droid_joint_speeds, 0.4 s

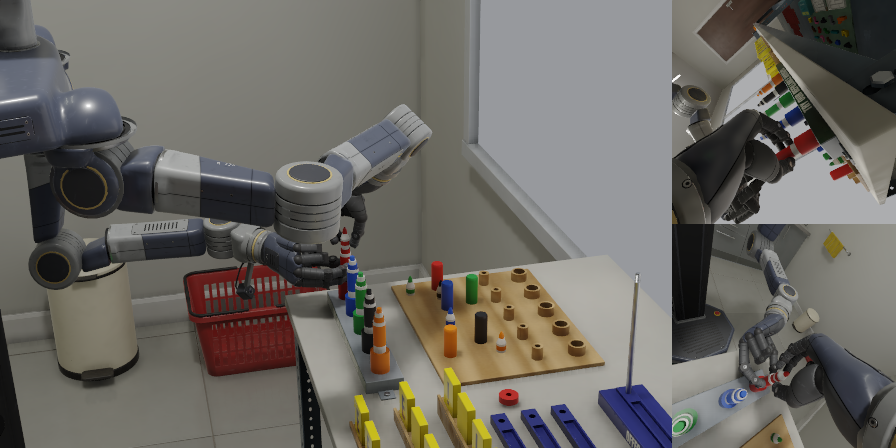R joints 31 84 -87 63 120 -86 -86, 508 -107 127, 0 1 -100, -45 89 1, 20, tips 15 29 124, 24 64 125, 6 64 125, -10 40 66, -21 39 59. L joints -72 6 49 88 79 -35 -172, 502 -105 70, 93 -35 -5, 35 94 0, 13, tips 15 -31 124, 25 -59 126, 7 -59 126, -10 -42 56, -22 -42 51. Torso joints 594. Base. Camera -191 -1640 905, 37 83 -41, 91 -42 -4

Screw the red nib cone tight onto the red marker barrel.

[-0.33, 0.04, -0.01, -0.40, -0.02, -0.49, -0.73, 0.80, 0.000, 0.000, 0.000, 0.000, 0.000, 0.000, 0.000, 0.000, 0.000, 0.000, 0.000, 0.000, 0.000, 0.000, 0.000, 0.00, 0.00, 0.00, 0.00, 0.00, 0.00, 0.00, 1.00, 0.000, 0.000, 0.000, 0.000, 0.000, 0.000, 0.000, 0.000, 0.000, 0.000, 0.000, 0.000, 0.000, 0.000, 0.000, 0.001, 0.000, 0.000, 0.000]
